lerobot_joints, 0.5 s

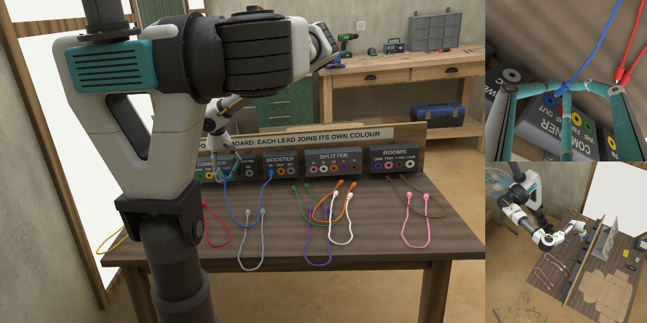R joints 86 11 -119 98 64 -57 -12, 564 91 65, 23 9 -97, -35 94 0, 10, tips 0 -16 199, 9 5 198, -6 5 198. Torso joints 482. Base. Camera -497 -338 616, 87 29 -40, 27 -96 -11
{"j1.pos": 86.1, "j2.pos": 11.3, "j3.pos": -119.4, "j4.pos": 98.4, "j5.pos": 64.5, "j6.pos": -57.2, "j7.pos": -11.5, "grip.pos": 5, "thumb_x.pos": 0.0, "thumb_y.pos": -15.7, "thumb_z.pos": 198.8, "index_x.pos": 8.8, "index_y.pos": 5.4, "index_z.pos": 198.0, "middle_x.pos": -5.9, "middle_y.pos": 4.8, "middle_z.pos": 197.8, "t1.pos": 482.1, "forward.pos": 0.0, "left.pos": 0.0, "turn_left.pos": 0.0}

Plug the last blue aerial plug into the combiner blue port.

{"j1.pos": 86.0, "j2.pos": 10.5, "j3.pos": -119.3, "j4.pos": 96.4, "j5.pos": 64.2, "j6.pos": -56.7, "j7.pos": -12.7, "grip.pos": 0, "thumb_x.pos": 0.0, "thumb_y.pos": 1.5, "thumb_z.pos": 192.8, "index_x.pos": 3.6, "index_y.pos": -6.2, "index_z.pos": 194.0, "middle_x.pos": -4.1, "middle_y.pos": -7.2, "middle_z.pos": 194.9, "t1.pos": 482.1, "forward.pos": 0.0, "left.pos": 0.0, "turn_left.pos": 0.0}
